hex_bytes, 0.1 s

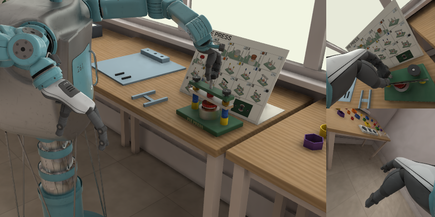R -179 452 767, 0 100 0, 92 0 -39, 96, tips 15 -12 123, 21 106 124, 4 106 125. L 183 520 1337, 1 100 2, -48 2 -88, 40, tips 15 -19 124, 24 -74 125, 7 -74 125. Base. Camera 710, 1 44 90, 100 -1 0

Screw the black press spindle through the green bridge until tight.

8008008008008008000008008008008008008008008008008017FC7FB8008038AAC1B8007DE7F97FD8107F97FA80F7FC800800800
